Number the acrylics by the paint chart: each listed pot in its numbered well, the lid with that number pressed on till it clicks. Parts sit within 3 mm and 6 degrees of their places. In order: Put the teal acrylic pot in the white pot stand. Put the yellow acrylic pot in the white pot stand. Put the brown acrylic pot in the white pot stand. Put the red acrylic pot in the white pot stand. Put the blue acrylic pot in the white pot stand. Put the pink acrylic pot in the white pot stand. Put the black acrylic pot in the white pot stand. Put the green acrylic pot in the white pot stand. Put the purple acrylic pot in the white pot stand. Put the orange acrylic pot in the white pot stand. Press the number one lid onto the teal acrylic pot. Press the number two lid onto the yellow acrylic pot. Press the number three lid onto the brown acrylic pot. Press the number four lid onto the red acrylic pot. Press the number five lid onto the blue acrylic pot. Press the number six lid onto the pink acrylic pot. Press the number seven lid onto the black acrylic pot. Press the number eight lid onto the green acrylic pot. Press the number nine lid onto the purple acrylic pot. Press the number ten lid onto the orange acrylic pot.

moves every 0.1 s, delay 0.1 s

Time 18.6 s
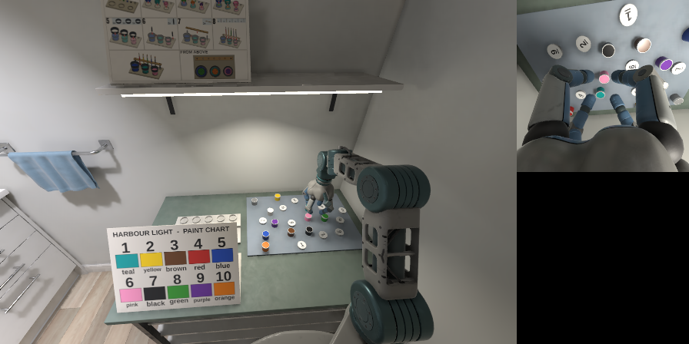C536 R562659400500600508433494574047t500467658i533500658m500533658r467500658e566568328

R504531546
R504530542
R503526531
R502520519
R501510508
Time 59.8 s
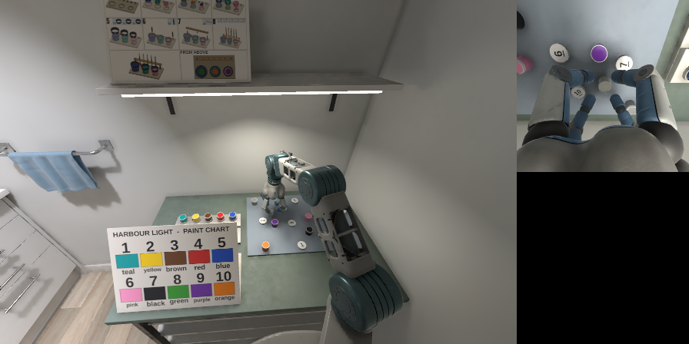C536 R521671409500600500424500565047t500467658i533500657m500533658r467500658e543581345

R557503497
R557503496
R557504495e532500493
R554505495e530502493
R547507496
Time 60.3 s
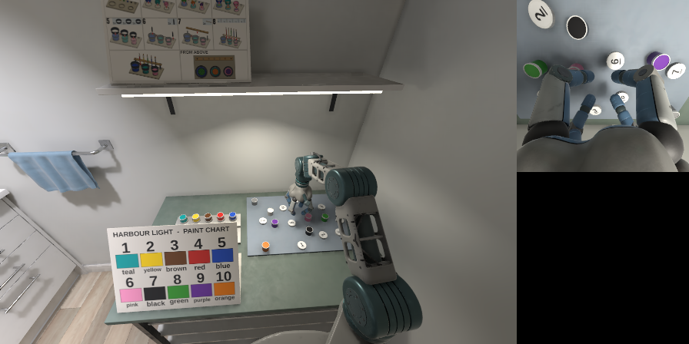C536 R551673407500600500424500565047t500467658i533500657m500533658r467500658e560580341

R532511497
R518511498
R507506499
hold
R500500500
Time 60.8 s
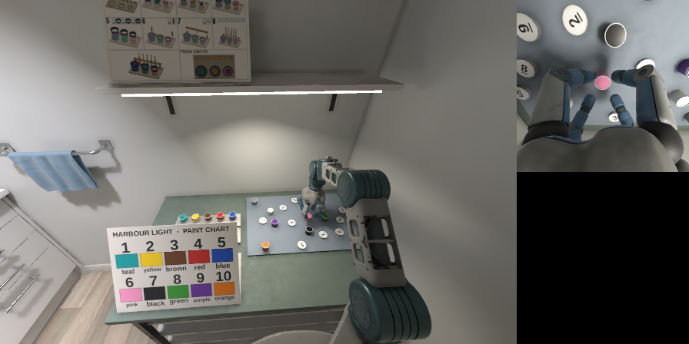C536 R561676406500600500424500565047t500467658i533500657m500533658r467500658e565581341

R500500500
R500503500t500501499i499500499m500497499r503500499
R500509500t500505498i494500498m500492497r507500497
R500514500t500501500i499500500m500498499r502500499
R500516500t500503499i496500499m500495498r505500498
R500513500t500502501i498500501m500498501r501500501
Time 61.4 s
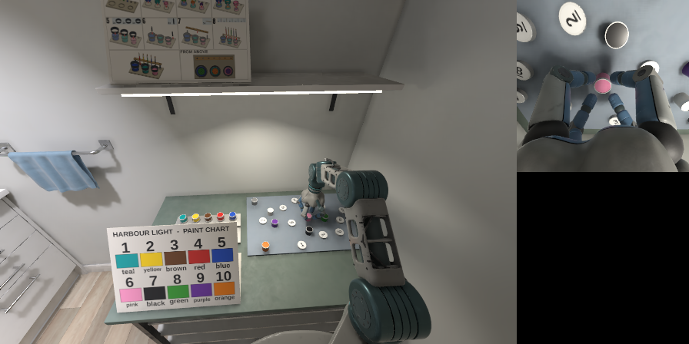C536 R561682406500600500424500565040t500470657i530500656m500529656r471500656e565583342

R500507499t500503501m500498501
R500503500t500502501i498500501r501500502
R500501500t500504500i497500501m500497501r502500501
Rt500505500i496500501m500496501r504500501
Rt500505500i496500500r505500500
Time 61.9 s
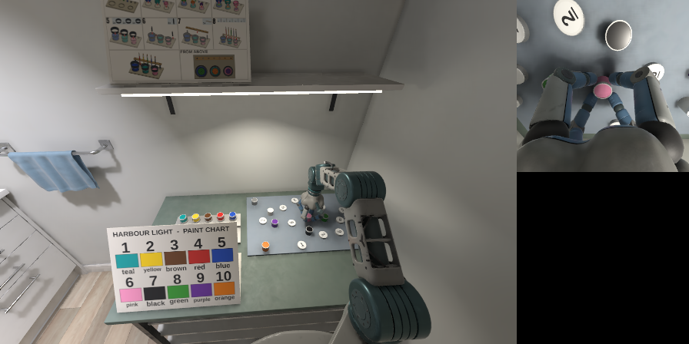C536 R561684406500600500424500565031t500475657i526500658m500525657r474500657e565584343

Rt500504500i495500500m500495500r505500500
R500497500t500499500i494500500m500499500r506500500
R500491500t500502499i498500499m500497499r502500499
R497484499t500505498i494500497m500492497r507500497
R489477498t500509496i490500494m500488494r511500494
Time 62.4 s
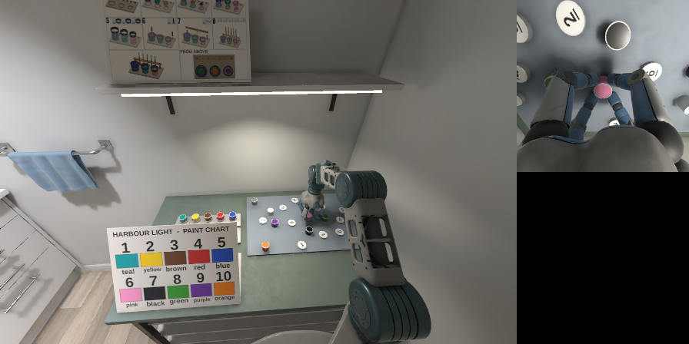C536 R561680406500600500424500565028t500477657i524500658m500524658r476500658e565582342

R476476495t500509496i487500494m500486493r513500493
R461483492r513500494
R450492489m500487494
R446497489r512500495
R446499488e475498497
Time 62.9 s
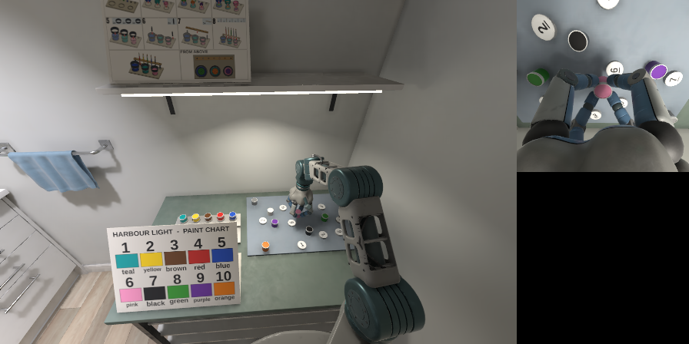C536 R540673402500600500424500565026t500478657i523500657m500523657r477500657e555576338

R446500488e475500497
R447500488e474499498
R446501489e473500499
R446500489e473502499
R446500488
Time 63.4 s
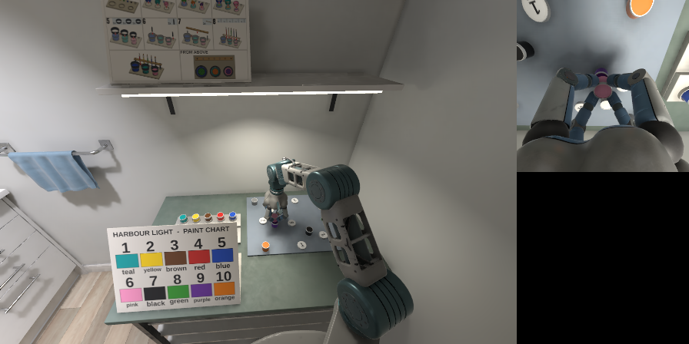C536 R512673395500600500424500565026t500478657i523500657m500523657r477500657e540576337

R446500488
R446500488
R446500489501500501500
R446500489
R446500488
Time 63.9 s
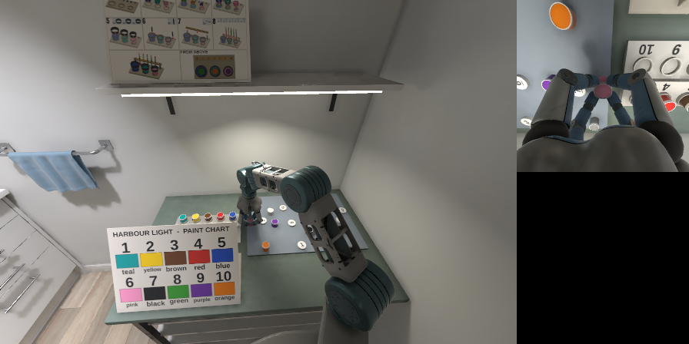C536 R482673389500600501424499565026t500478657i523500657m500523657r477500657e524578337

R446501488
R446500489
R447500489
R447500488501500500500e464514498
R447500488e463517498
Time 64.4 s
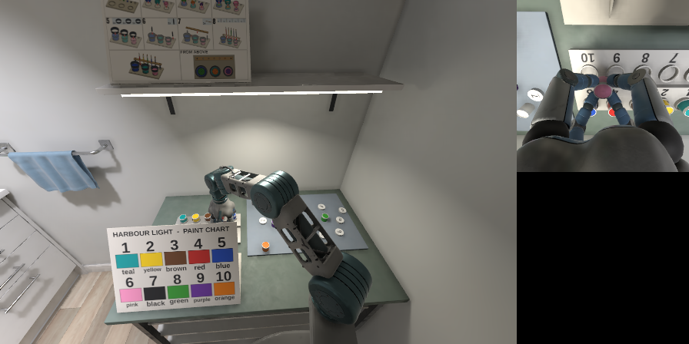C536 R454673383500600501424499566026t500478657i523500657m500523657r477500657e505584336

R446500488
R446501489
R446501489
R446501489
R447501491
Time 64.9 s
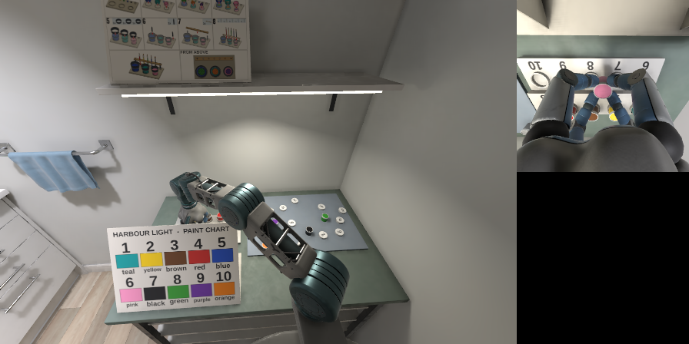C536 R425673377500600501424499566026t500478657i523500657m500523657r477500657e482594335

R449502496
R458505502
R476509509
R492510512
R499506509
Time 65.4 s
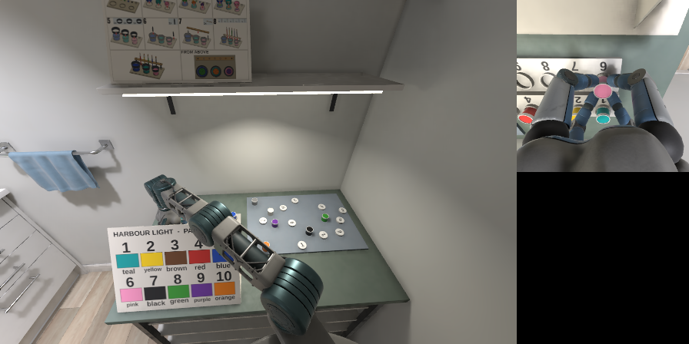C536 R408677378500600501424500566026t500478657i523500657m500523657r477500657e465608333

hold
hold
hold
hold
R500503499
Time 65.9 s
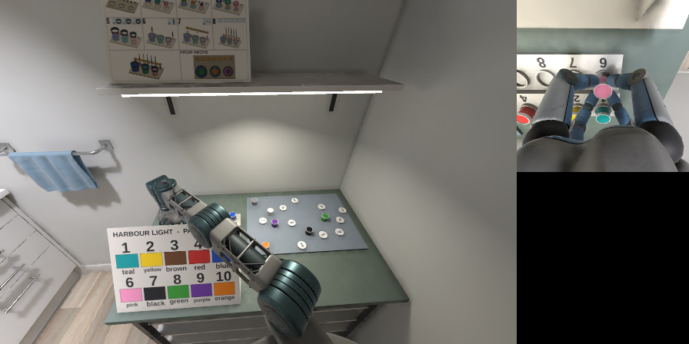C536 R408677379500600502424499565026t500478657i523500657m500523657r477500657e464609333

R501508499
R501511500
R501511500t500505498i491500496m500490496r509500496
Rt500502500i497500499m500497499r503500499
Rt500499500i501500500m500501500r499500500
